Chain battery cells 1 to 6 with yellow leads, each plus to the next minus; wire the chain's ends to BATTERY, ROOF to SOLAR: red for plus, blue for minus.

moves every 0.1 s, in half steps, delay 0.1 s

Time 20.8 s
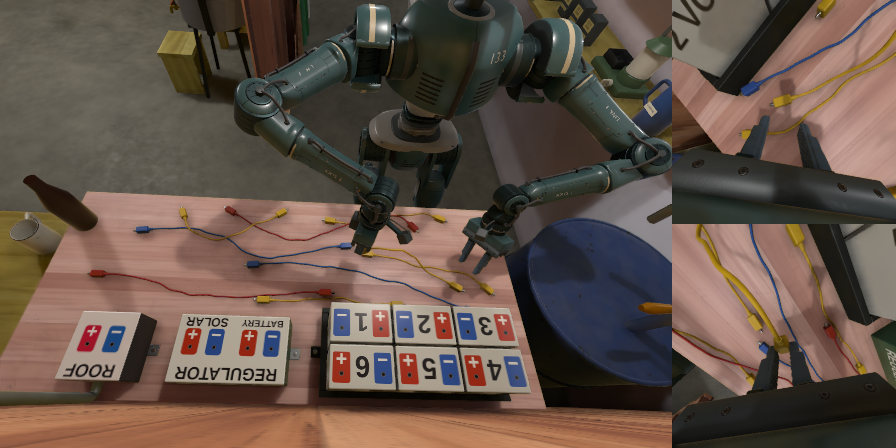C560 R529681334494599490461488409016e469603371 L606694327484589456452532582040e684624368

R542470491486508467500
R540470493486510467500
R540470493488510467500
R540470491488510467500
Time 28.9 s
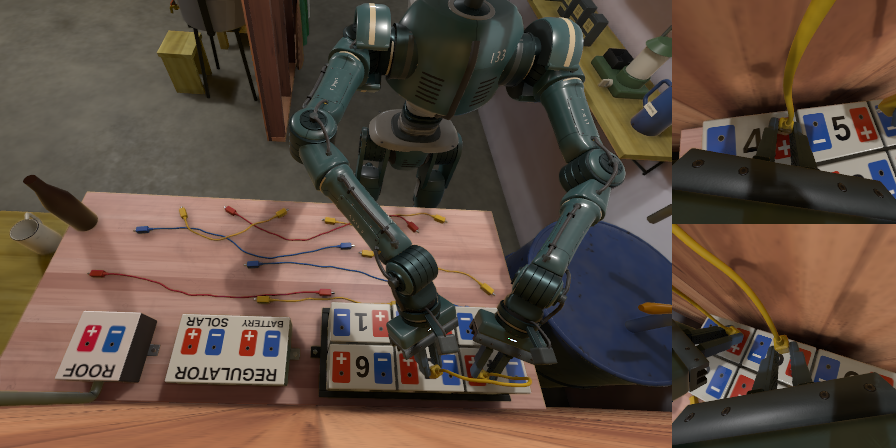C560 R555651261532577444413500451016e496605354 L584665257479577440406502535017e641618349

L503534505491500504500
L504542501507500497500
L502550498526500491500
L502554498520498491500
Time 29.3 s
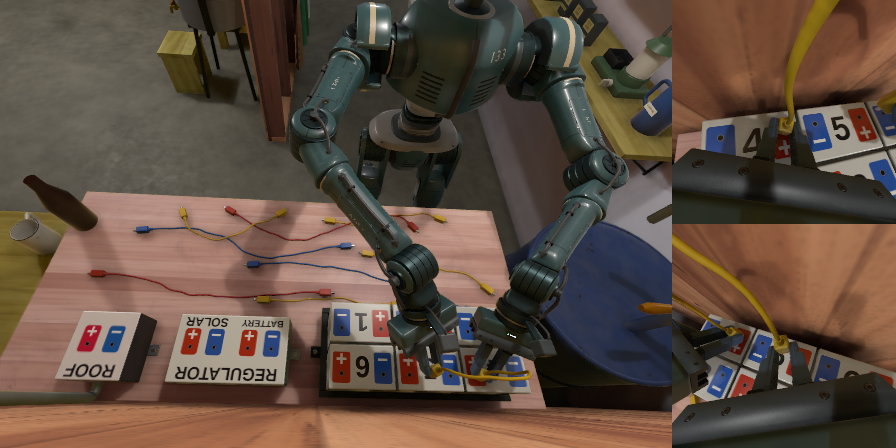C560 R555650261532577444413500451016e496605354 L584665257477574436406501535017e643619350

L504554503502498498500e502516502
L504534503e514504503
L502510500
L500506500
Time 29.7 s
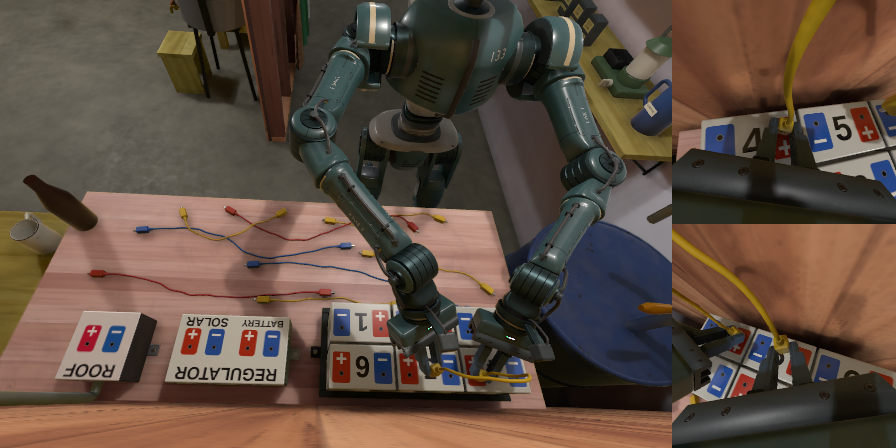C560 R555651261532577444413500451016e496605354 L584666257478575438406501535017e642618350

L500504500504500499500
hold
hold
hold
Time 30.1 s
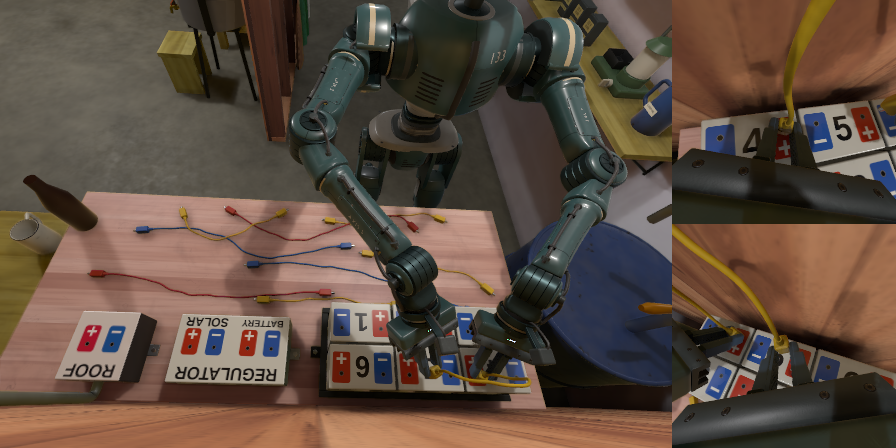C560 R555651260532577445413500451016e496605354 L584666257479577440406501535017e641617349

L502532502
L503556505
L505564505
L503562505
L502536502
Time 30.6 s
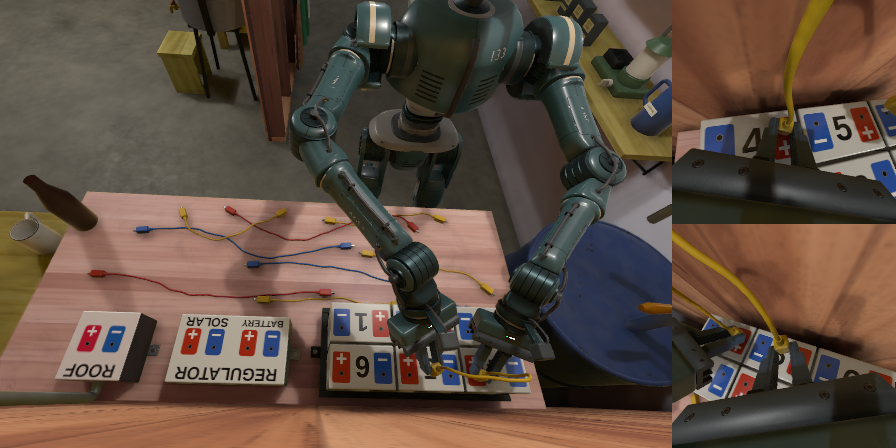C560 R555650262532577444413500451016e496605354 L584666257477574437406501535017e642618350

L500510500
L500504500
hold
hold
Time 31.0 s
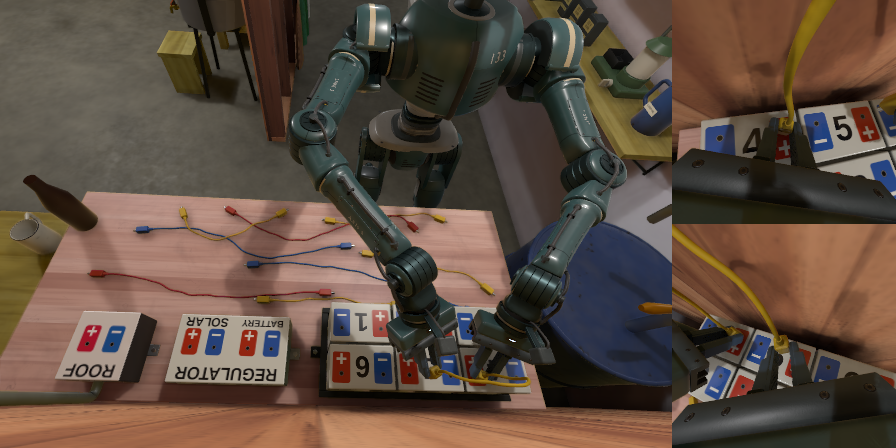C560 R555652260532577445413500451016e496605354 L584666257479577440406501535017e641618349

hold
L500504502502500500513
hold
hold
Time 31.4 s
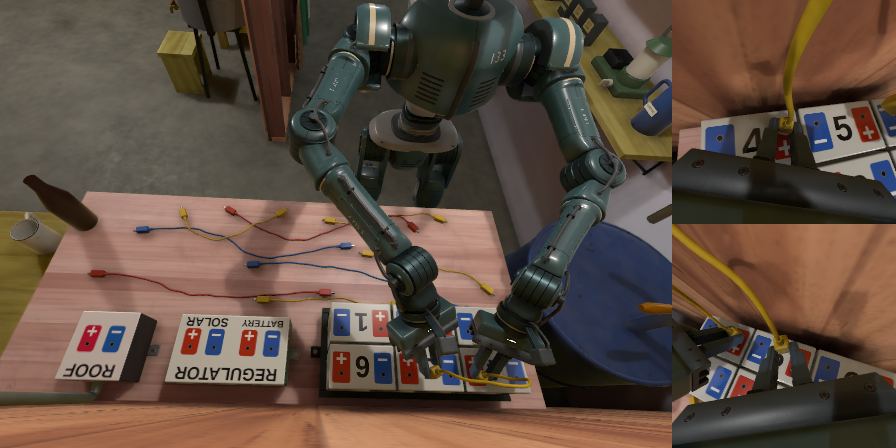C560 R555651260532577445413500451016e496605354 L584666257479577440406501535018e641618349

hold
L500496500
L502492502
L505486507
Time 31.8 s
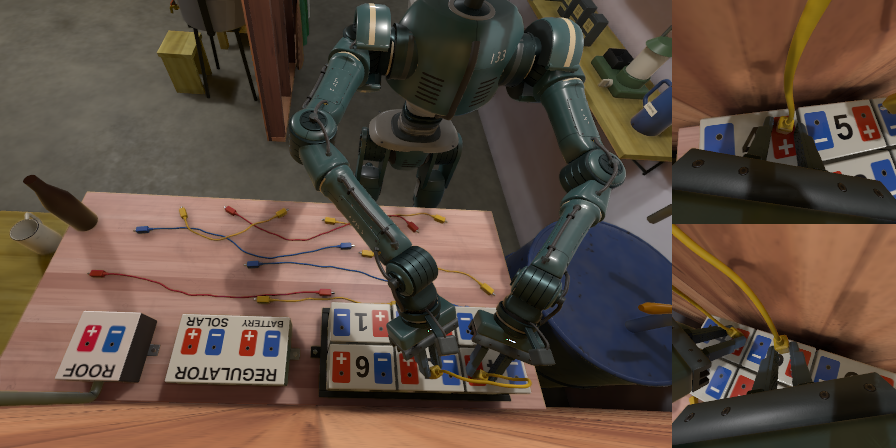C560 R555651260532577445413500451016e496605354 L584666257479578441406501535030e641618349

L508476514
L511468520
R506502501 L516466525
R512504500 L520468526e542478504
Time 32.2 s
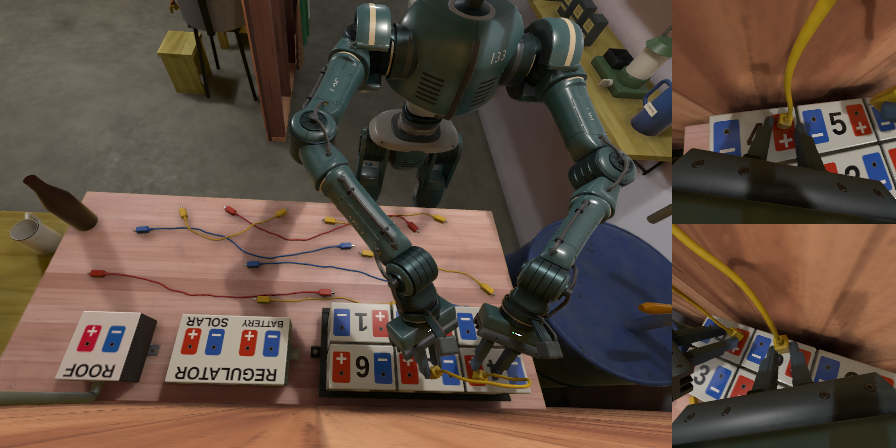C560 R555651260532577445413500451016e496605354 L585662260479577440406501535030e646616350

R527508499 L526476525
R539514499 L530486526
R549520499 L532496526
R553526499 L534500525
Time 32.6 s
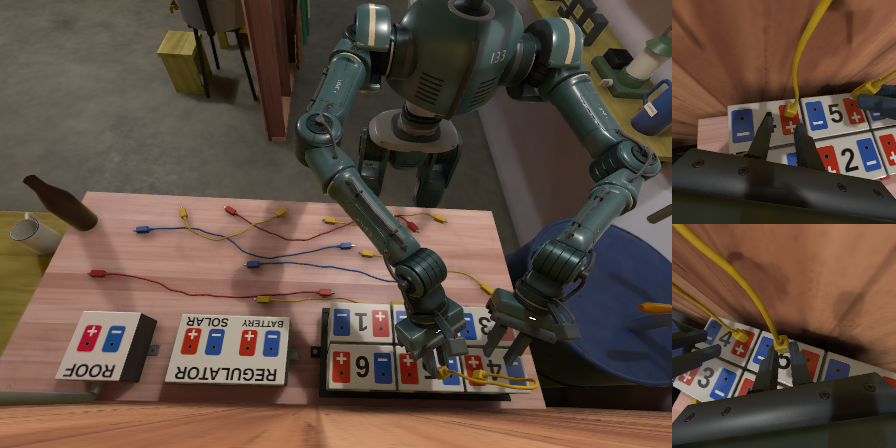C560 R560653260532577445413500451016e500606353 L591656266479577440406501535030e655612351

R543528500 L533506522
R533528500 L529506520
R516522499 L519506516
R508512499 L515504509
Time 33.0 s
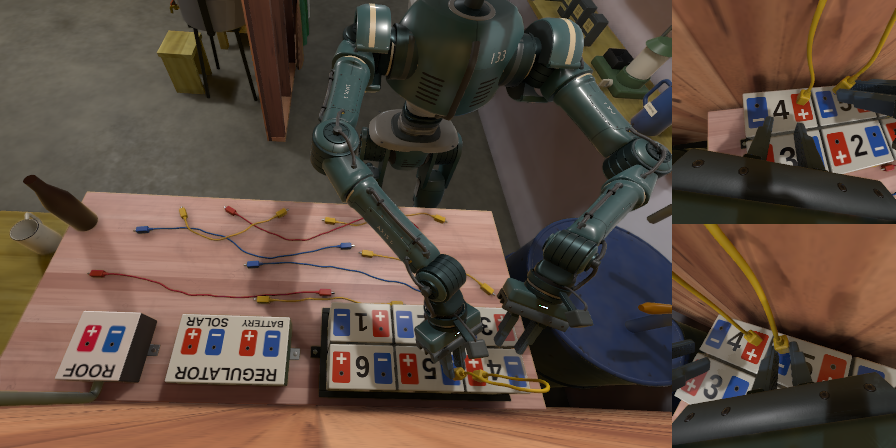C560 R569659260532577445413500451016e507609351 L597657271479577440406501535030e664613354

R500504500 L508504503
hold
hold
R500500500
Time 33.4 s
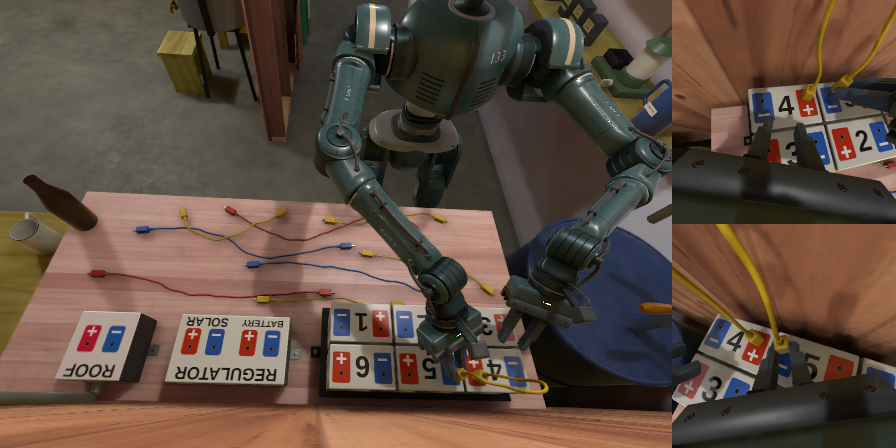C560 R570660260532577445413500451016e508610351 L599657272479577440406501535030e666613355

hold
L500500500498500500500
hold
hold
R500510498
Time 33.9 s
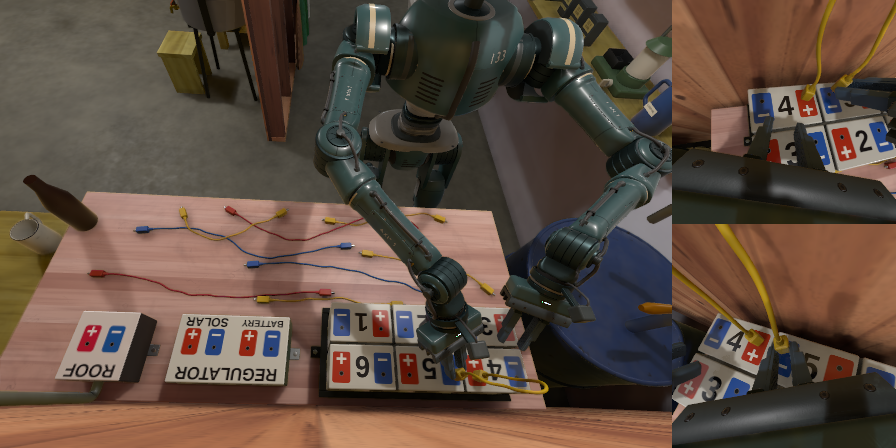C560 R570660260532577445413500451016e508610351 L599657272479577440406501535030e666613355

R500520498500502500500
R500522500 L500500500
R500518500
R498516502
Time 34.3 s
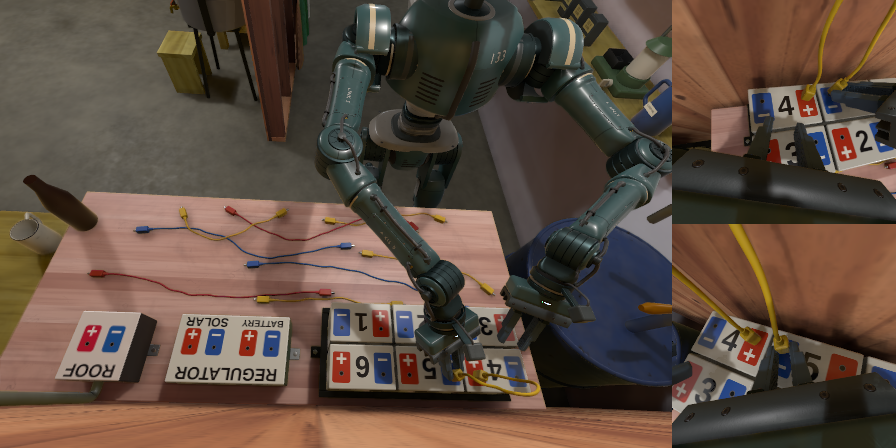C560 R570664260531577444413500451016e508612351 L599657272479577440406501535030e666613355

R497520506500500500500e493502503
R497538504e502510500
R498554502
R498558502
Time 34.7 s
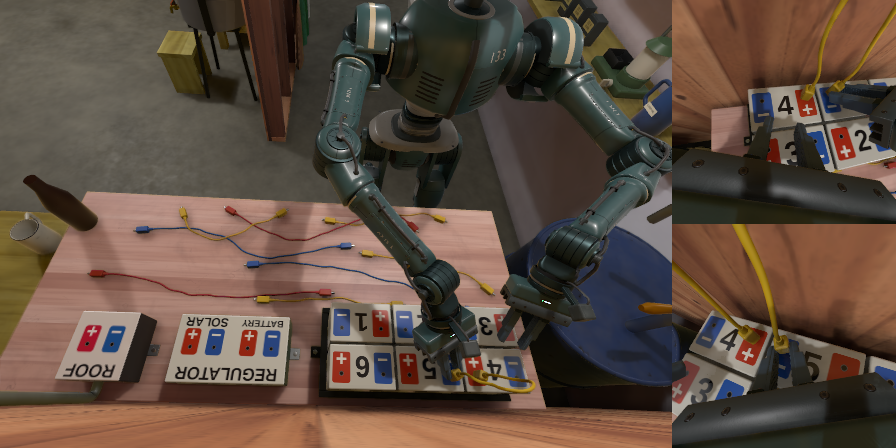C560 R570665260533575442413500451016e507612351 L599657272479577439406501535030e666613355

R498558502
R500536500
R500510498
R500504498
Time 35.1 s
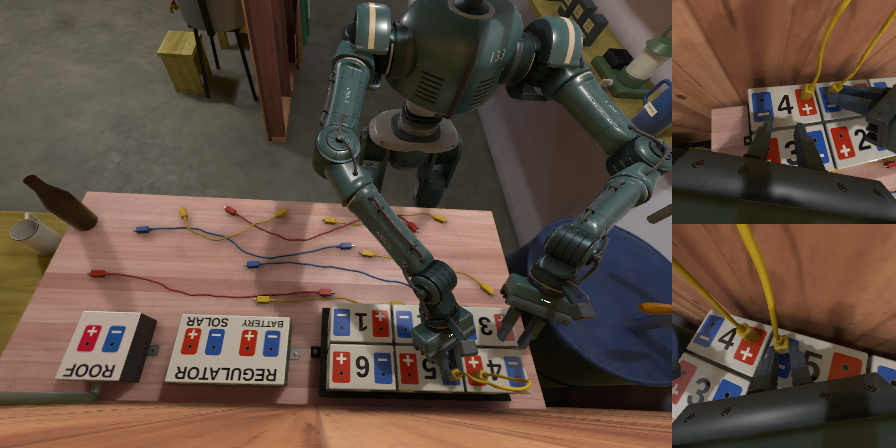C560 R570666260532575442413500451016e507613352 L599657272479577440406501535030e666613355

R500502498
hold
hold
R500502500500500500514
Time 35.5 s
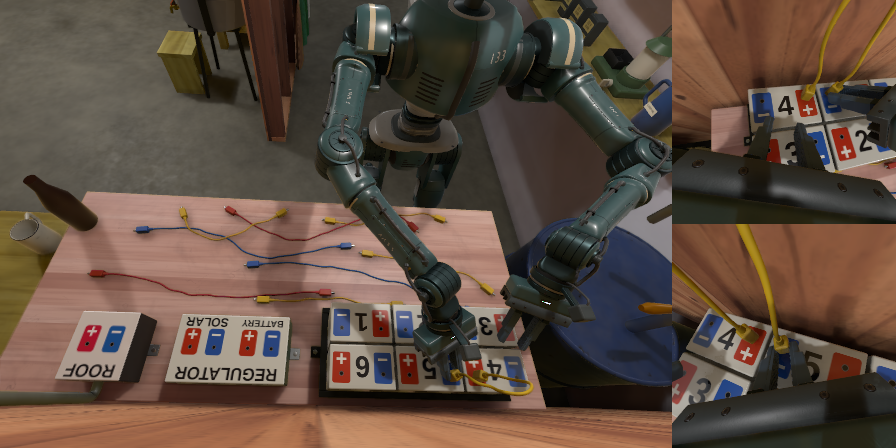C560 R570666260532577444413500451016e509613351 L599657272479577440406501535030e666613355

hold
hold
hold
hold
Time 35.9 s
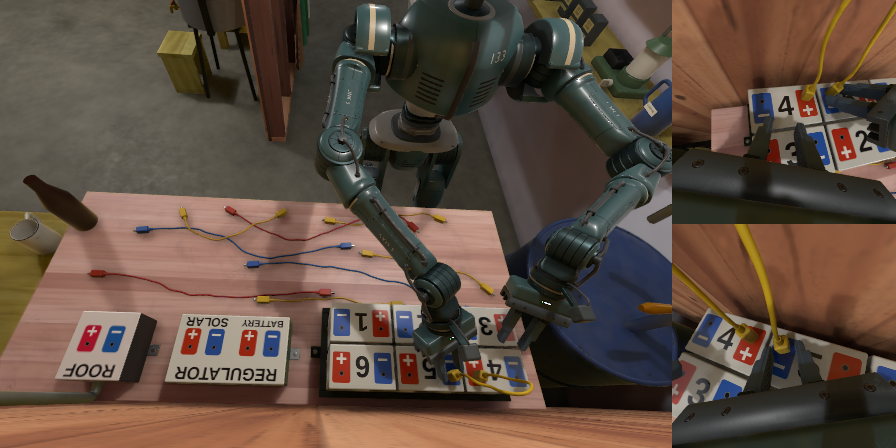C560 R570666260532577444413500451030e508613351 L599657272479577440406501535030e666613355

R500494502 L503500505501502496500
R497486508500500500509 L507500507503506492500
R489476518 L512500514504512487500
R483472527502498502500 L516500521503516482500
R479472539503494505500 L519502528504520476500
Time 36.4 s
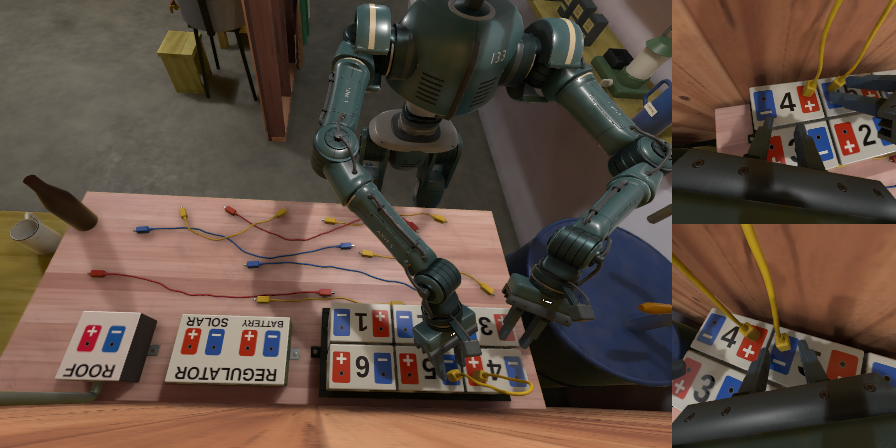C560 R569663262531577444413500451039e505611352 L600657273480579442408505539030e667612355

R475478546503492507500e449470513 L523504531507522473500
R472488552503490507500 L523508533507524471500e506480501
R472496554505488507500 L523510533505524470500e506478501
R472502556504486509500 L523512533505524470500
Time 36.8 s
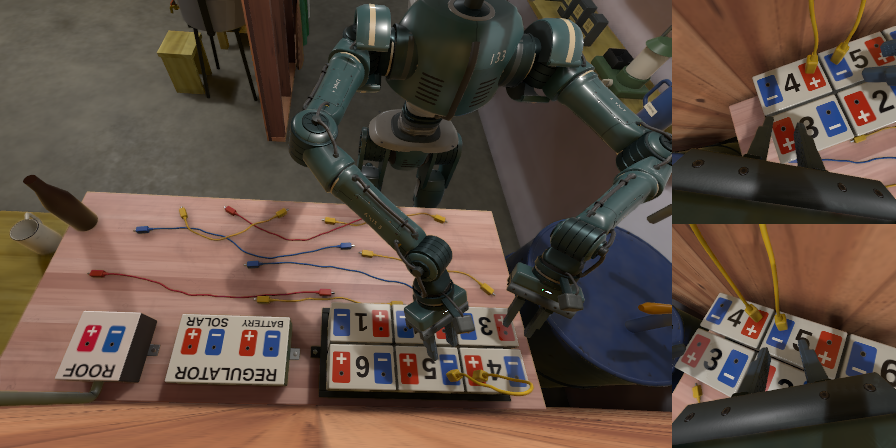C560 R564659271531579447415497447039e495605355 L605658280487585448418520553030e669609356

R470506555504486509500 L523514533507524471500
R472510554504486509500 L521514530507524471500
R472514554506486509500 L519516530507524471500
R473514556506486509500 L519516530507524471500
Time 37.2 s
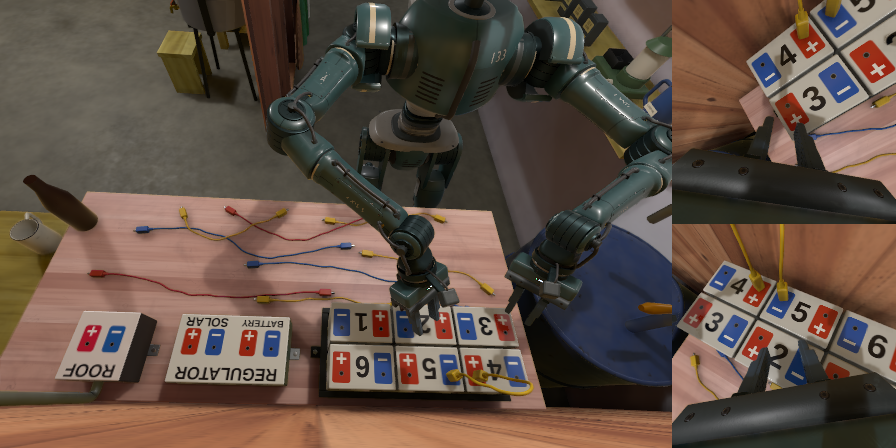C560 R558660283531582452421494439039e484603359 L609661287497589454435533568030e671606357

R474516554506486509500 L519518532507524471500
R474518554504486509500 L519520532507524471500
R474520554505486507500 L517520530507524471500
R474522552507486507500 L515520527505524470500
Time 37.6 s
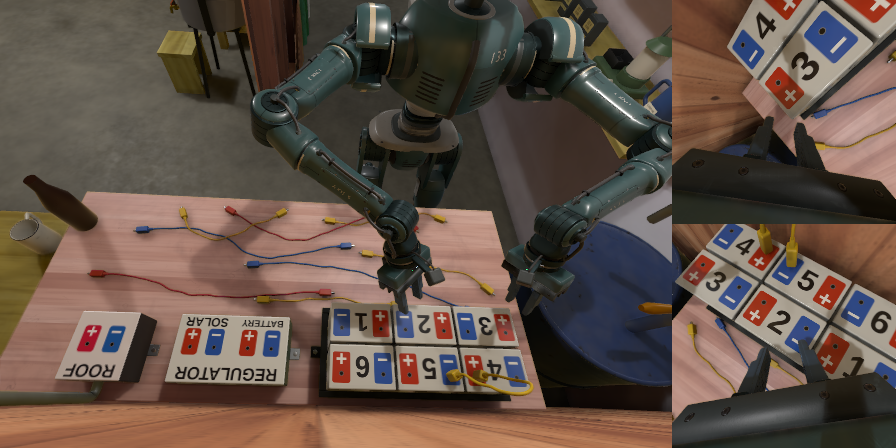C560 R552663295530586458429491430039e477603364 L613664293509590458456541580030e671605357

R474524552507486507500e474498522 L515522527505524470500
R474524552507486507500 L517524528507524471500
R474524552507486507500 L517524528507524471500
R474526552507486507500 L515526527507524471500
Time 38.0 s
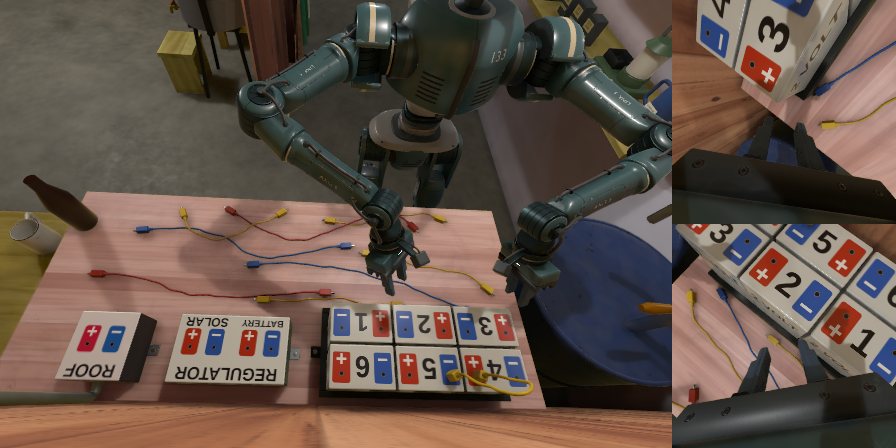C560 R546667306529589465437490423039e470603369 L617669299521589460481544588030e669604356

R475526550507486507500 L513526527507524473500
R475528550507486507500 L514528525507524473500
R477530551507486505500 L514528525507524471500e483496493
R477530551505486505500 L512530525507524471500e481494492
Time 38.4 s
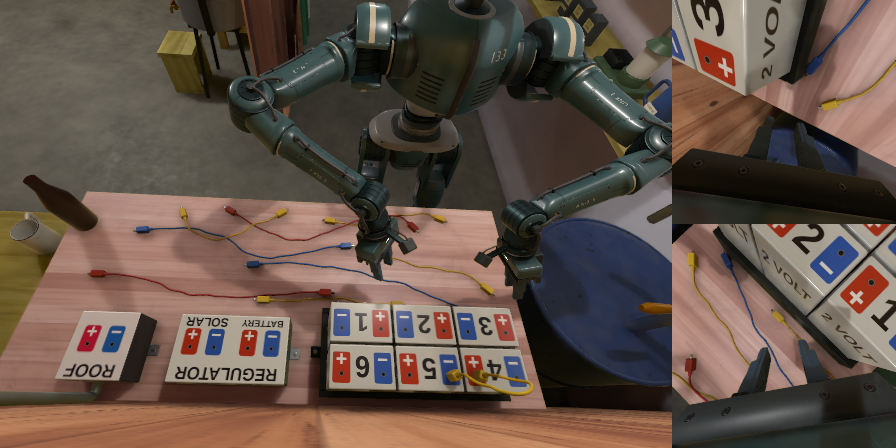C560 R540673317527592472446491416039e465605374 L620674305532586459506541591030e668604355

R477530549505486505500e480502523 L510530522507524473500
R475530548507486505500 L511532520507524471500
R477530547507486505500 L511530518507524471500
R477538549509486506500 L509536520507524473500
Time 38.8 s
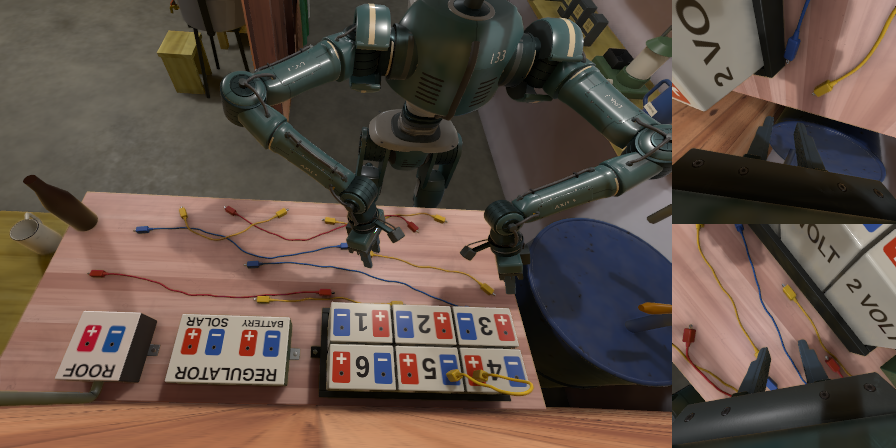C560 R535679327527594479455493411039e460606380 L622681310542580457530532590030e663604353

R478536545508486503500 L507534518507526473500
R477536547508486503500 L507536516507526471500
R478536545508486503500 L506536513507524471500
R481534537508488503500 L504536511507522473500
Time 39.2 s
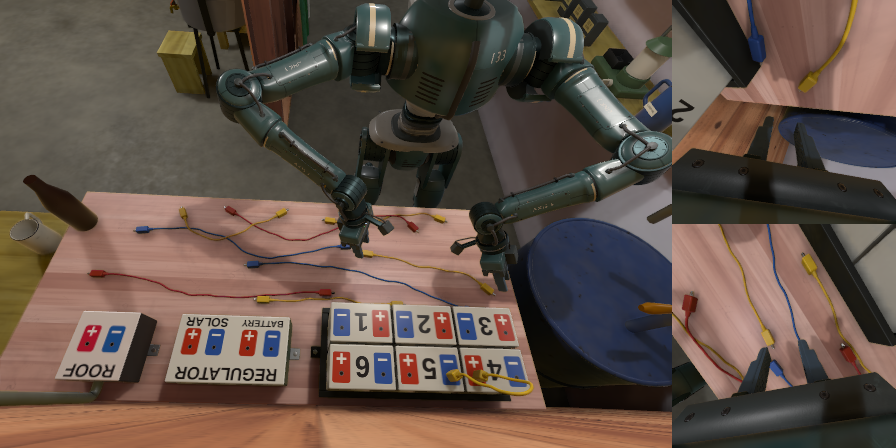C560 R530687337525596487465496406039e457608384 L624688313550573453552518583030e658607351

R484530530508490503500 L502536509507522475500
R489520518504492503500 L501534504506518481500e482532499
R494510511502496500500 L499530504504514487500e493540503
R497504504 L502520502501508492500
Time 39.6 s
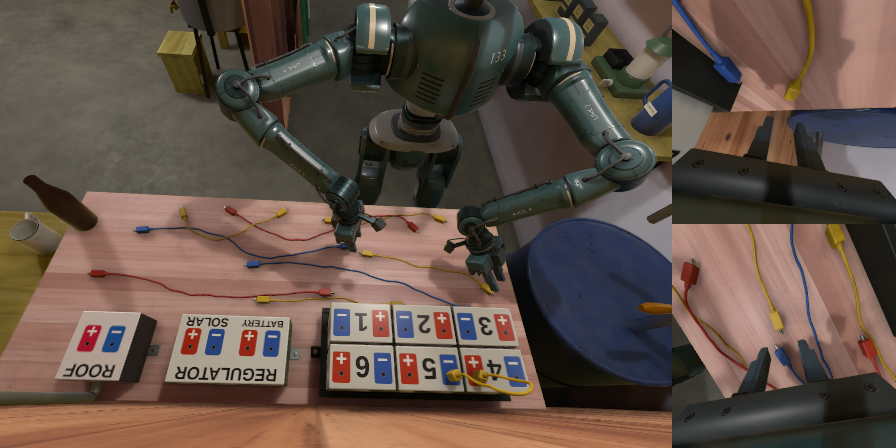C560 R527693344524597493473500404039e456610387 L624696315555565448567503574030e652612350

L502512500501504496500
L500506500
hold
hold
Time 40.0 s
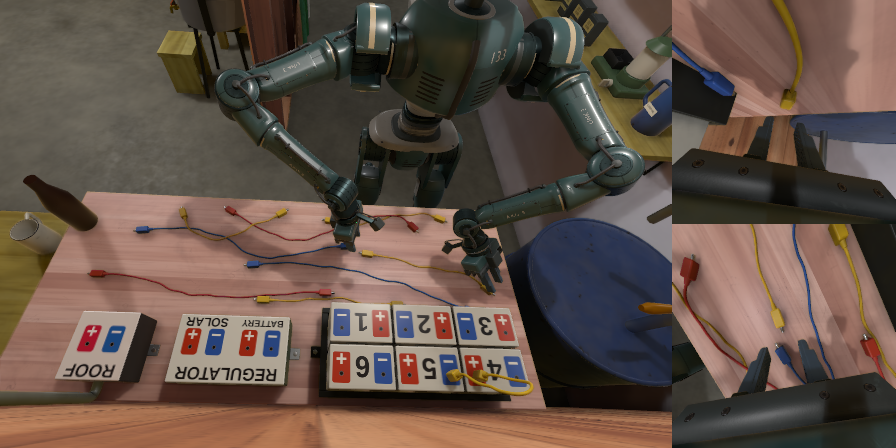C560 R526694344524597494473500404039e455610387 L625699316555564446570500572030e651616351

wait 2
L498518500500498500500
L496538499498496500500
L496544499e493542507
L498536500e502540509
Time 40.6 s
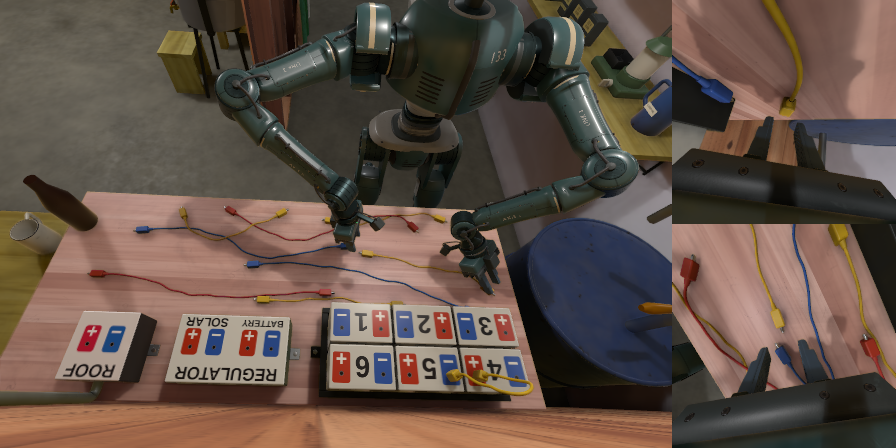C560 R526694344524597494473500404039e455610387 L624703316556563447569500573030e650619351

L502522500e507528507
L502510500
hold
L500502500
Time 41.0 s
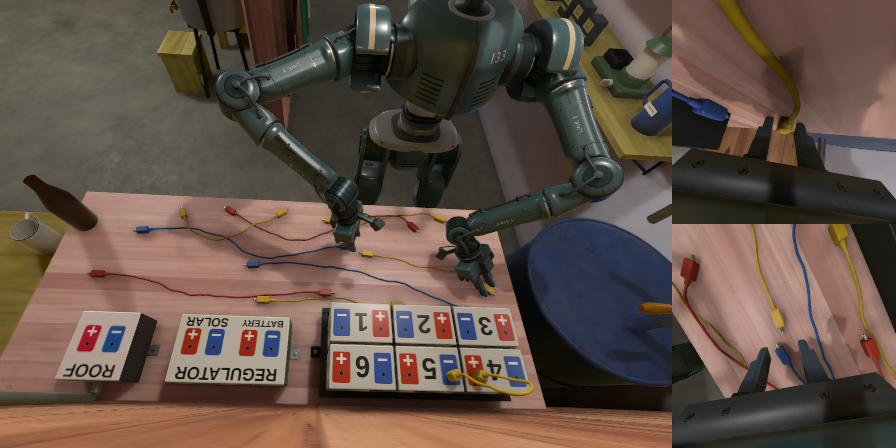C560 R526694344524597494473500404039e455610387 L624708315557563447568500573030e650625352

L500502500502500500470
hold
L500502500
L502502502500500500500
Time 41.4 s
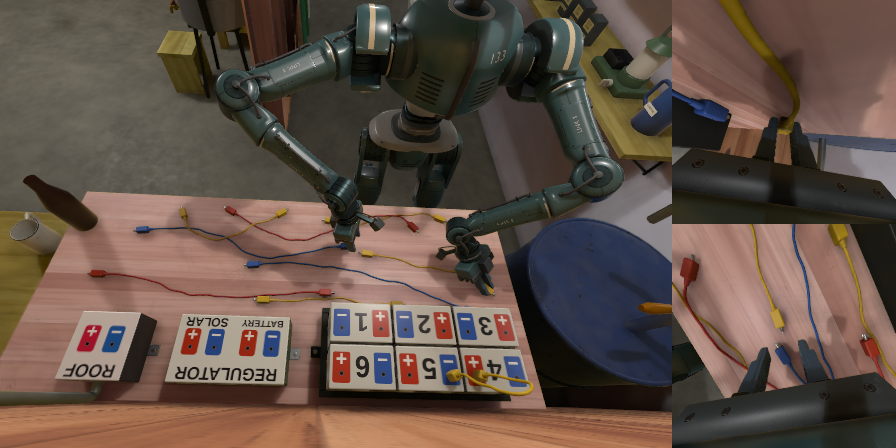C560 R526694344524597494473500404039e455610387 L624708315556563447568500573017e650625352

hold
hold
hold
R500498500 L500498502501498504500
R500496500 L495492503502496509500
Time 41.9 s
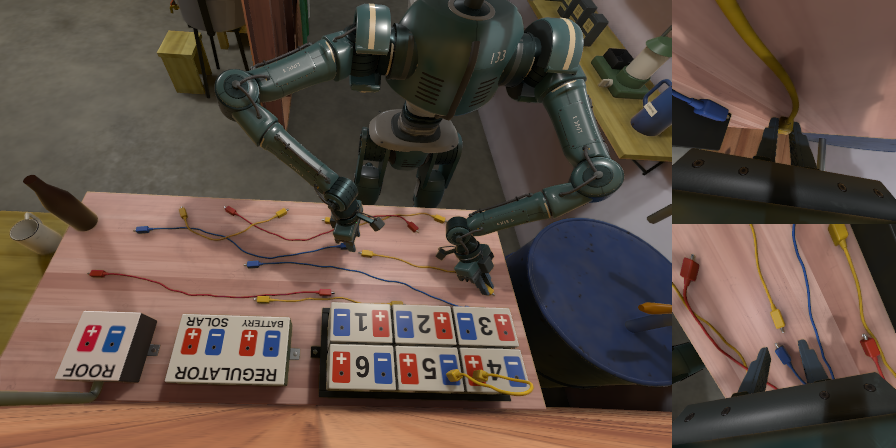C560 R526694344524597494473500404039e455610387 L624708315556563447568500573017e650625352

R500496500 L487480504505494515500
R498496502 L481472505506490521500
R496498501500500502500 L475466506509486530500
R496502499 L470462507510484534500
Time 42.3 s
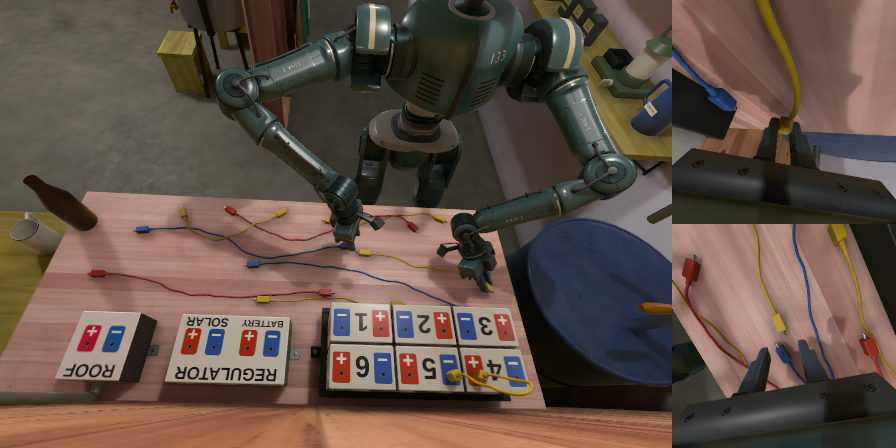C560 R526693344524597494473500404039e455610387 L621704316550572453563506577017e654622352

R496506499 L468462508510484534500
L466462510510484534500
R498504502 L466464510510484534500
L466466510510484534500
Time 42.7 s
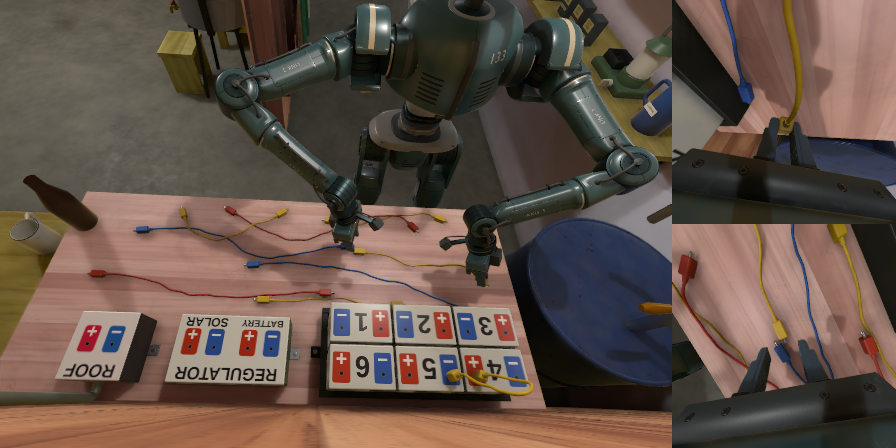C560 R525694344523597493473500404039e455610388 L614696318534587464551515585017e661618354

R500502500 L465466512510484534500
L463466512512484535500
L464466510512484535500e521490508
L462468509510484534500
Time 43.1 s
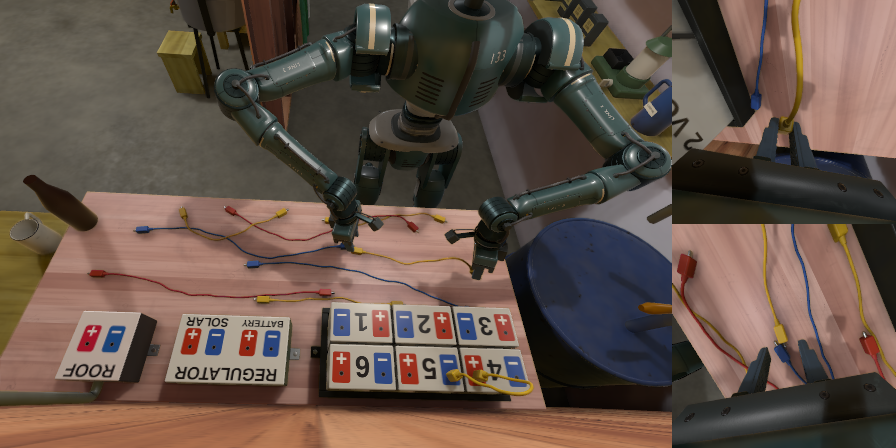C560 R525694344523597493473500404039e455610388 L606688320515595474536519591017e667617356

L461466511510484534500
L461468513510484534500
L461468511510484534500
L461470511510484534500
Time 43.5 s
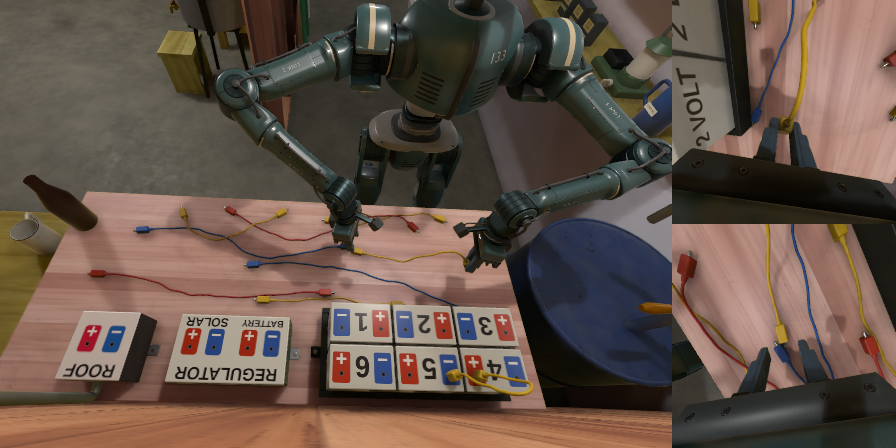C560 R525694344523597493473500404039e455610388 L598681323493598481519520596017e671616358

L463468512510484536500
L461468511510484536500
L462468509512484535500
L461468511512484535500
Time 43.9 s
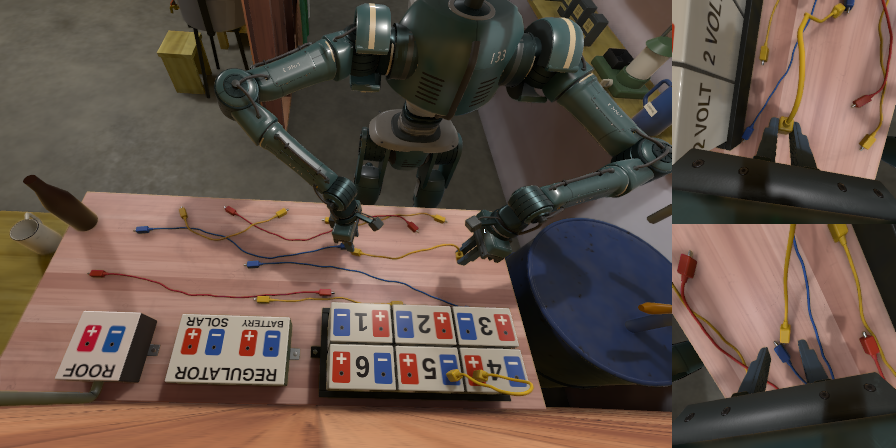C560 R525694344523597493473500404039e455610388 L590675325469594486503516599017e676618360

L461470511510484534500
L461470511510484534500
L464470510510486532500e512510510
L468472508509488530500
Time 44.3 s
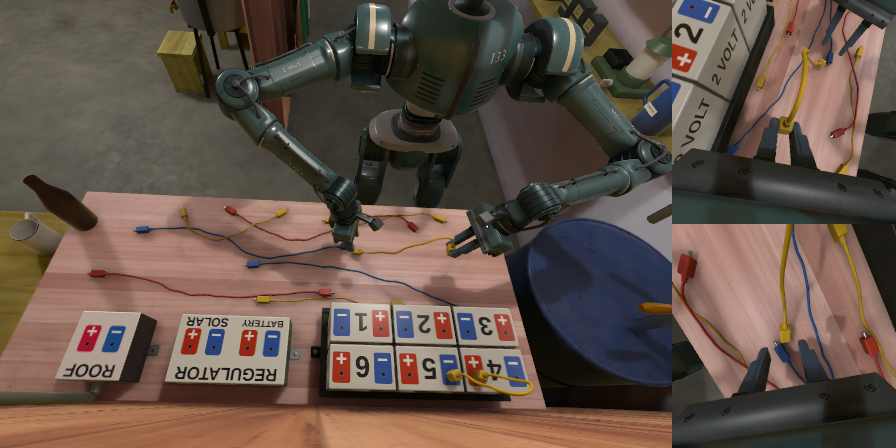C560 R525694344523597493473500404039e455610388 L582668327448585488488507599017e678622363

L477480506506490521500
L487488504504492513500
L494494501501496506500
L498498502
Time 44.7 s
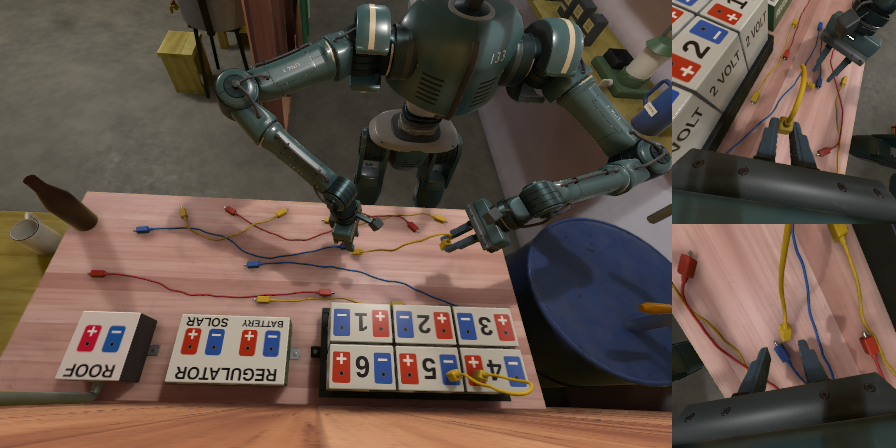C560 R525694344523597493473500404039e455611388 L577664328438577487481501598017e680624365

hold
hold
hold
hold
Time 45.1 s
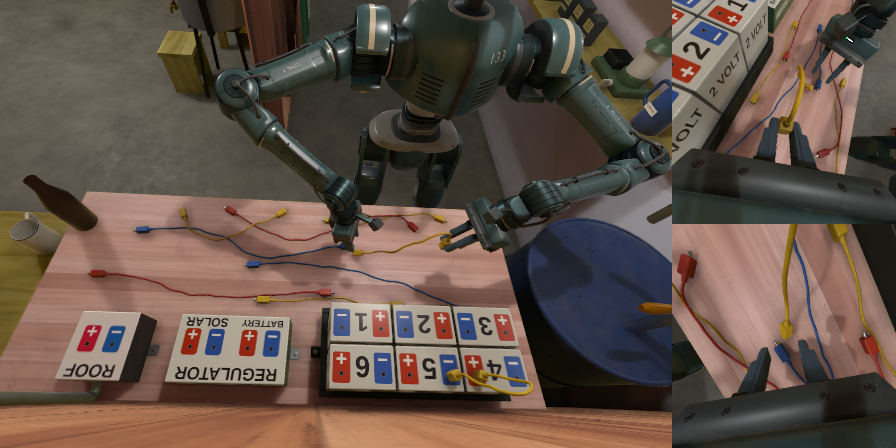C560 R525694344523597493473500404039e455611388 L577664329437577487481501598017e680624365

hold
R500502498504500501500
R503504496508500501500
R503510492511498504500
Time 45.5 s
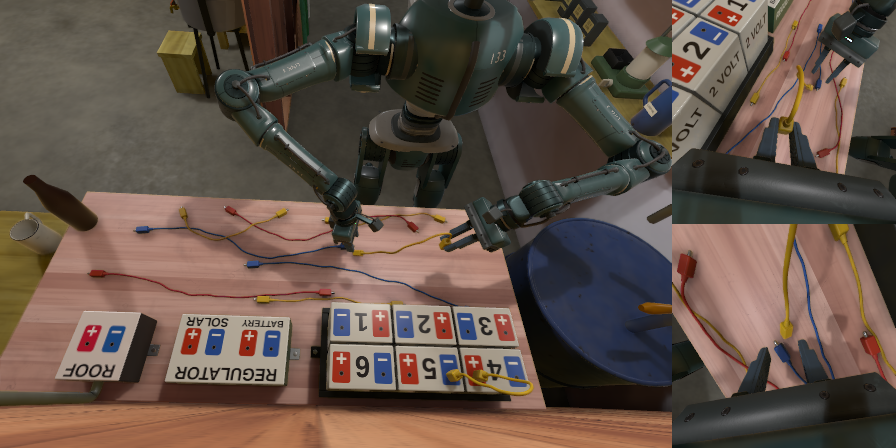C560 R525694344523597495473502404039e455611387 L577664329437577487481501598017e680624365

R504514491517498505500e525496462
R506518491523498506500e533500455
R506520489525498509500
R509524494523498508500
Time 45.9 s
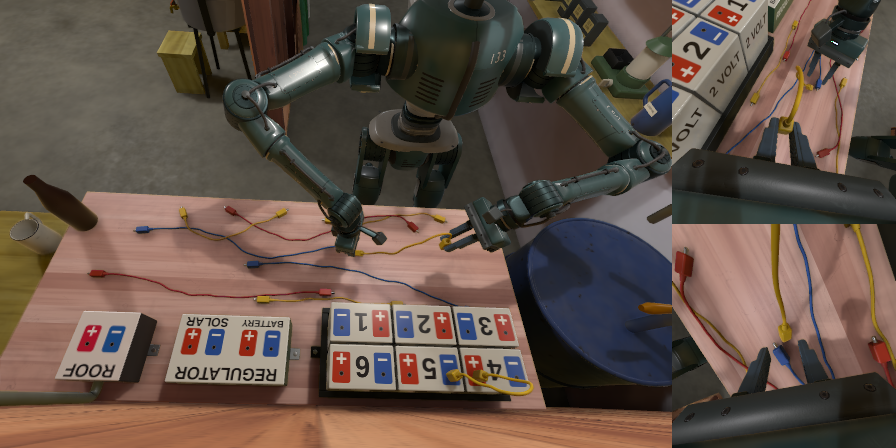C560 R526697342519598509474514404039e460611380 L577664329437577487481501598017e680624365

R511526498519498506500
R510528500513498504500
R510528502506500503461
R508522501502500500500
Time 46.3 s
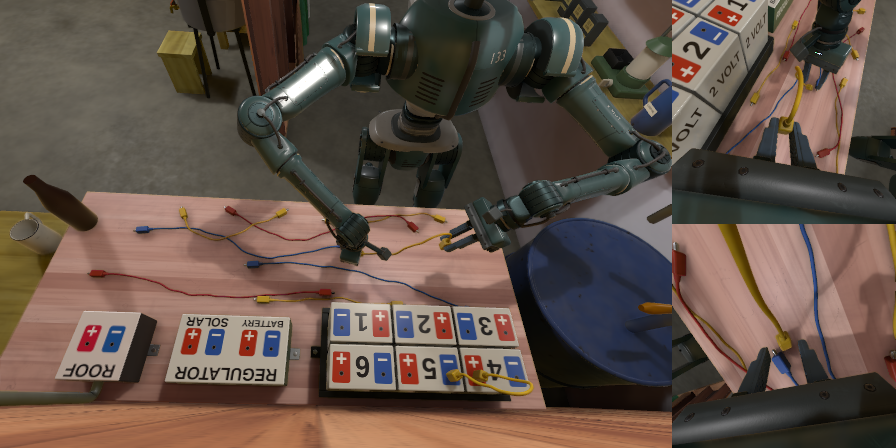C560 R529703342515597522475525407039e468614372 L577664329438577487481501598017e680624365

R506516501
hold
hold
hold
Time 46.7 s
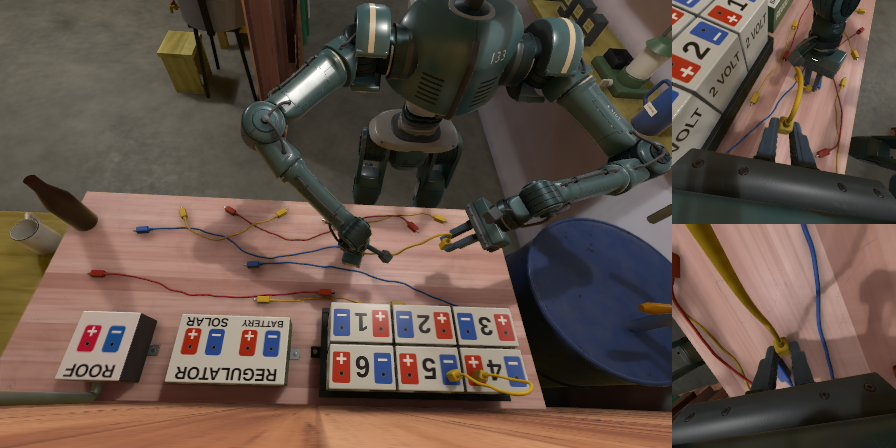C560 R530706342515596522475525407019e469616371 L577664329437577487481501598017e680624365

R507494497498502500500 L504500491500498500500
R514482492496504497500 L508498481500494500500
R530464481493508493500 L513492464500488500500
R542448471490510490500 L520490447500482500500
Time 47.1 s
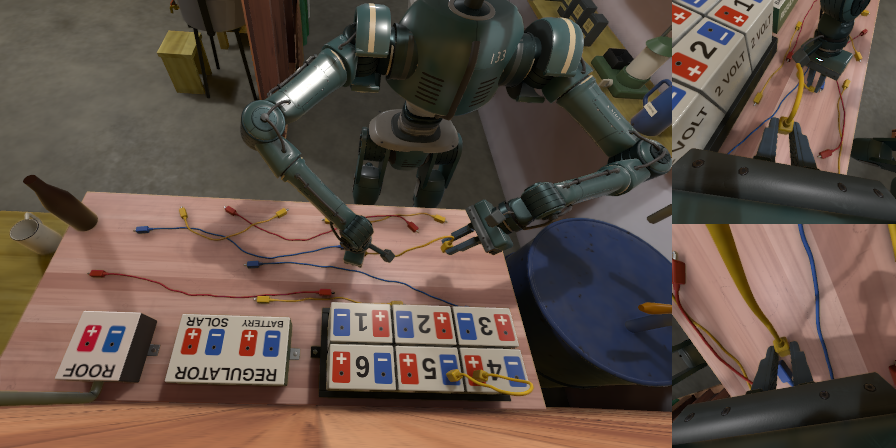C560 R532703341516597520473524407018e469615371 L578664326438577485478501598017e680624365

R555436463486514489500e508474489 L525488431500478500500
R565432457484516487500e513474486 L528486424500474500500
R571432454484516485500e517476483 L531484420498472500500
R571434454484516485500 L531484420498472500500
